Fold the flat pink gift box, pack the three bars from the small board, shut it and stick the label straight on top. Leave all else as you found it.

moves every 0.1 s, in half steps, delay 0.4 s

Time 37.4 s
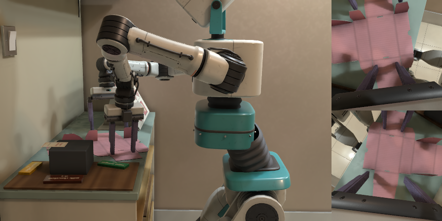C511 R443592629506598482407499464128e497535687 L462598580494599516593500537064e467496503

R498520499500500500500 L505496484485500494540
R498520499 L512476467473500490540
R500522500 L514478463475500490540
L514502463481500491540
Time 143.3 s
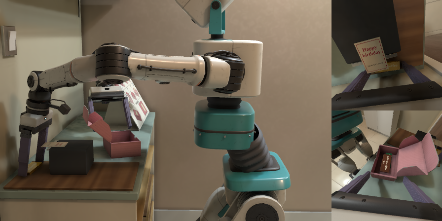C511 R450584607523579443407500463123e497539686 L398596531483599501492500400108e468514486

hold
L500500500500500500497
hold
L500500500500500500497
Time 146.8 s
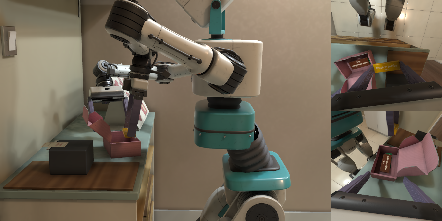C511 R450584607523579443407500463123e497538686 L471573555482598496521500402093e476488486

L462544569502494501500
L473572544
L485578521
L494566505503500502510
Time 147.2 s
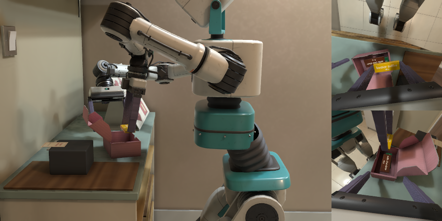C511 R450584607523579443407500463123e497538686 L466576577484598494530499405093e470489509

L498538499
hold
L497500500500500500500
hold
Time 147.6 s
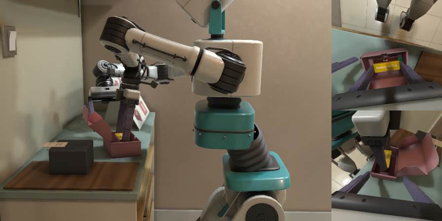C511 R450584607523579443407500463123e497538686 L460588588484599493533499405093e467497521

L500500500
hold
hold
hold
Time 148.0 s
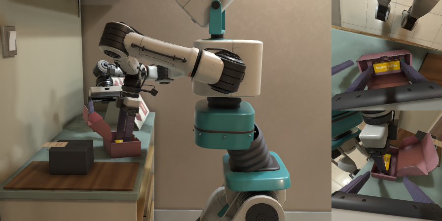C511 R450584607523579443407500463123e497538686 L460593588483598494533500405103e466500522

L498456499
L498416499500498500460e515452483
L498418496504486501460
R502502501 L497440493507472500460
R510514507500506500500 L496450492509466501500
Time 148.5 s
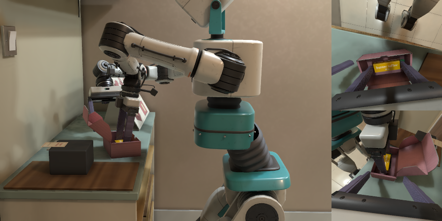C511 R450584607523579443407500463123e497538686 L460592588484598494533500405103e466500522

R519528511500512500500 L493450493508464503500
R516536502 L493450493509464501460
R511540485 L493452493509466501500
R508540476500500500500 L488452489509466501500
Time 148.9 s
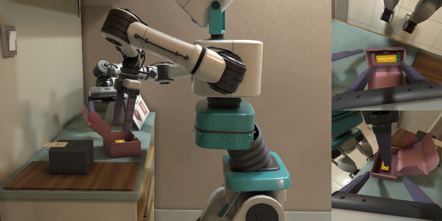C511 R450584607523579443407500463123e498539686 L460577587484599496543503410103e468491517

R508536479500500500478 L487454488509466501500
R505522486 L478458486509466501500
L469464485508466503500e512480484
L463472483508464503500e511484485
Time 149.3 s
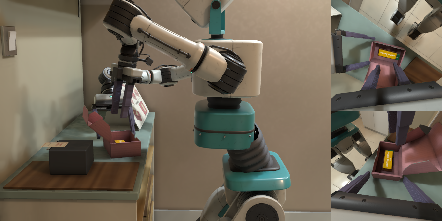C511 R453592606520579442405500468123e502542689 L458565585483598498567510427048e471486513

L459480482509464501500
L454490482509466501500
L451494482508466503500
R499500502500500500496 L453498483508466503500
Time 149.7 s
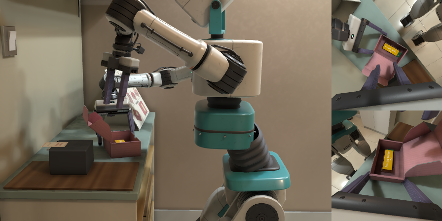C511 R454596604520579441405500468106e501544687 L452556582481598500584516448048e473482508

L453498483509466501500
R500500500 L451498482509466501500
L450498484508464503500
L452498485509464504500
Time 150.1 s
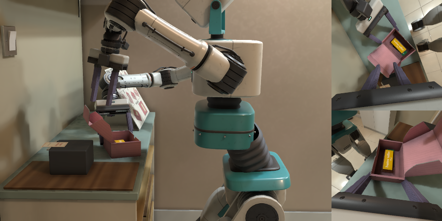C511 R454596604520579441405500468103e501544687 L442554578480598501594519473048e474481505

L452498485509466504500
L451500482508466503500
L453506483508468503500
L461530486506474502500e494510501
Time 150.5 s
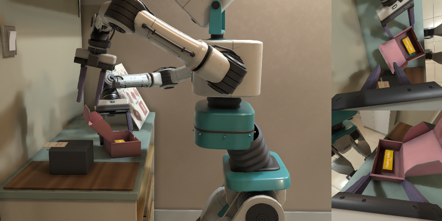C511 R454596604520579441405500468103e501544687 L432554574479598502598521501048e473483503

L469550488504482501500
L483538493
L494512498502498501500
hold
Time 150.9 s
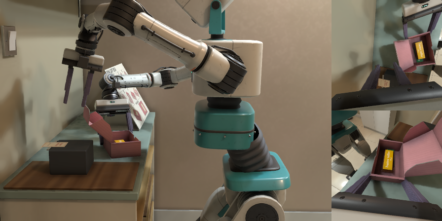C511 R454596604520579441405500468103e501544687 L422554571476597502595522523048e473484503

L502498501
L504498501
L524494508
L544488515
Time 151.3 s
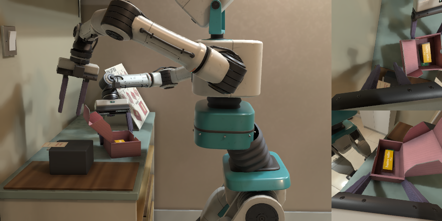C511 R454596604520579441405500468103e501544687 L418561569476597503592522532048e471487503

L553484519
L555484520
L562482523
L567482524
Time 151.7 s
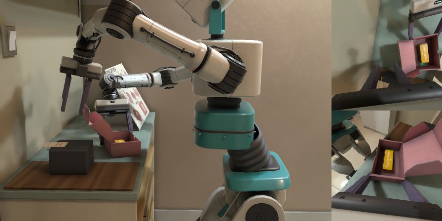C511 R454596604520579441405500468103e501544687 L422560571476597503592522532048e472486502

L570490523
L571502524e514476515
L570516523
L565526523
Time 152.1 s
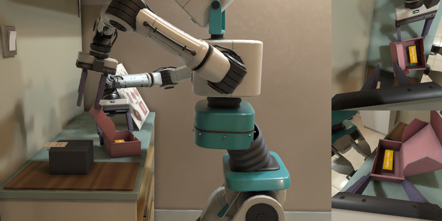C511 R454596604520579441405500468103e502544687 L435556575475597503592523532048e474482502

L556534518
L545538516
L536542511
L529542508
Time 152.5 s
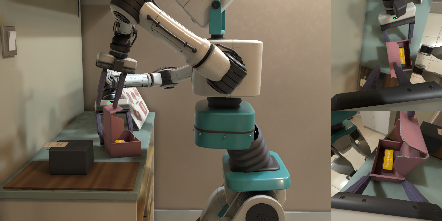C511 R454596604520579441405500468103e501544687 L450557580475597503592523532048e477477505

L521540508
L518538506
L512536504
L508536503
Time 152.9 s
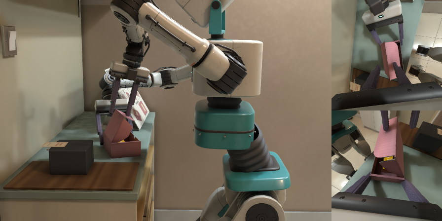C511 R454596604520579441405500468103e501544687 L460566584476597503592522532048e476477510

L506534502
L503530502
L502526501
L502524501
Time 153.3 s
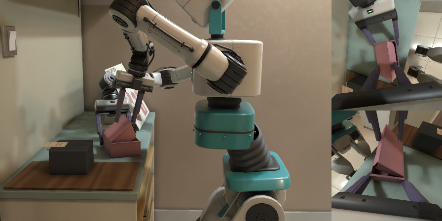C511 R454596604520579441405500468103e501544687 L463574585476597503592522532048e475479513

L500522500e501500513
L503516500e502498511
L512510504
L521508508
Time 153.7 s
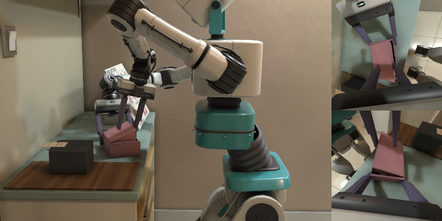C511 R454596604520579441405500468103e502544688 L465579585476597503592522532049e473482516

L526508509
L529510511
L529512511
L527514510
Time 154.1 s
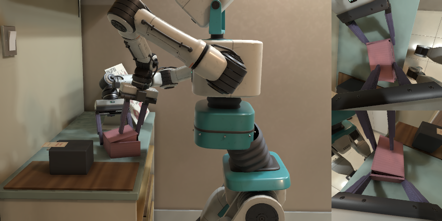C511 R454596604520579441405500468103e502544688 L467583586476597503592522532048e473482518

L521516508
L514518505
hold
L510512503
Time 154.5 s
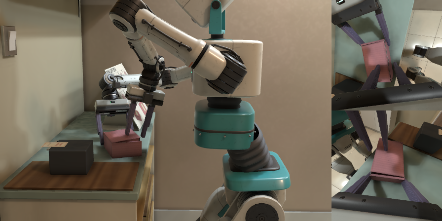C511 R454596604521579442406500467103e501544687 L473585588475597502592523532049e474482523

hold
hold
hold
L506496502
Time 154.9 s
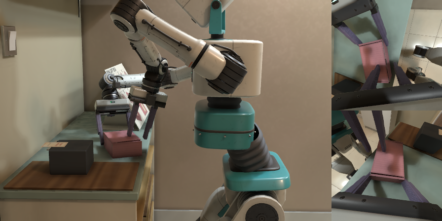C511 R455596604521579442406500466103e501544687 L474586589473596502592525532050e474482526

R496500499500504500521 L502478501502500494532
L490444493
L486418485505500496500
L475432470517500493500
L463462456528498488500
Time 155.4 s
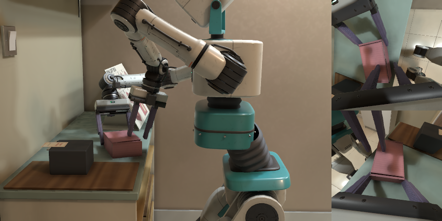C511 R454596604521579442406500467103e501544687 L474586589474597502592524531048e474482526

L456482448534498487500
R499496502 L457490447534498487500e516550351
R497470510e500480507 L457490447534498487500e529560361
R495440521 L454490447535498486500e537568374
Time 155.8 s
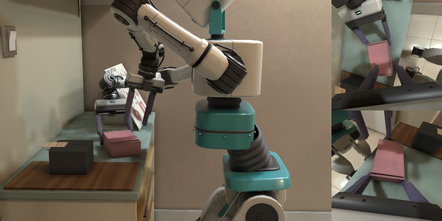C511 R454596604520579441405500468104e501544687 L471572585477597508593519533069e476478511

R494428518498500499500 L453488446535498486500
R497426510494498498500 L454488444534498487500
R505426494486498495500 L456488445534498487500
R510432480480496493460 L454486447534498487500
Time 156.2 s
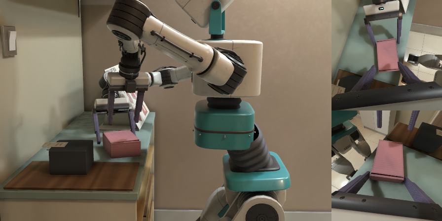C511 R454594605520579441405500468124e501543688 L462569574486594533593501537082e479489479

R507460483486496495460 L454486444534498487500
R502486494494498498460 L452486443535498489500
R501498498498500499460 L454484444535498489500
R500502500500500500460 L454484444535500489500
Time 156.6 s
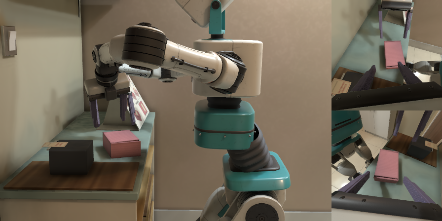C511 R453577607521575438405500467124e501537690 L452566562495583556592481536082e489505457

R500502500500500500460 L454484444535500489500
R500502500500500500460 L450486446535498486500
R500500500500500500460 L444494452535498486500
R500500500500500500464 L437502461534498487500
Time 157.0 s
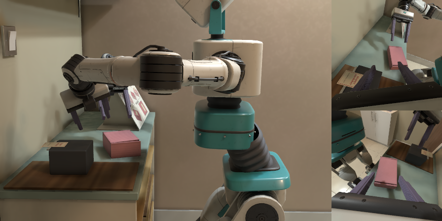C511 R454572604524571433406500466084e501537689 L441563549501565576588463530082e497516449

L428514473534498487500e447538546
L425522485534498487500e429548567
L429526496530498490500e431554578
L443524500524496490500e442552577
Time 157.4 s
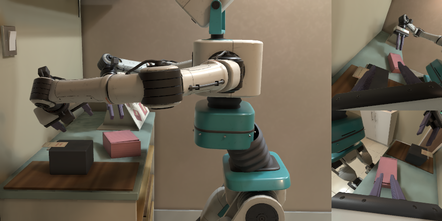C511 R454572604524571433406499466026e501537689 L432560539505545589584450520082e496523450

L468516504514498495500
hold
L497500500
R500500500
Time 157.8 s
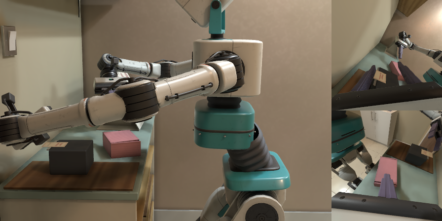C511 R454572604524571433406499466000e501537689 L417563533508520598579438506082e482533463

hold
hold
L500518503
L499538504
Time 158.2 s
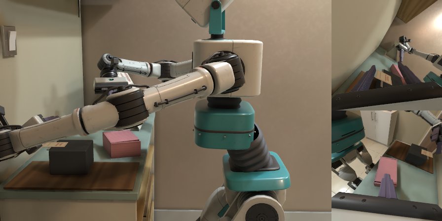C511 R454572604524571433406499466000e501537689 L411566534508511599577436501082e478537470

L501546506
L499542504
L500526503
hold
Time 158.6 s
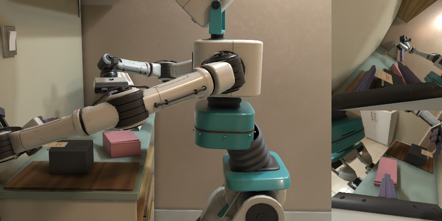C511 R454572604524571433406499466000e501537689 L411569534507511599577436501082e477538471

L500500500
L498500499500500500497
hold
hold
